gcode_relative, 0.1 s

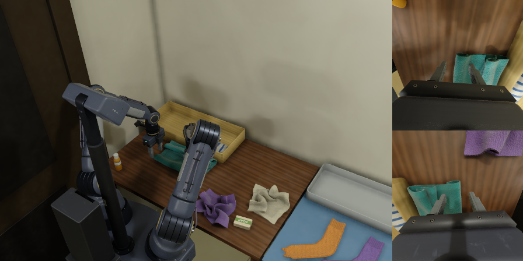R 459 -5 67, 0 0 -100, -100 0 0, 56. L 460 233 66, 0 0 -100, 100 0 0, 55. Base. Camera -607 -828 1376, 62 47 -63, 57 -82 -5

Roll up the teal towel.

T1 G91 G1 X3.0 Y0.3 Z-9.2
T2 G91 G1 X2.0 Y0.0 Z-9.1 A0.0 B0.0 C0.0 S52.9
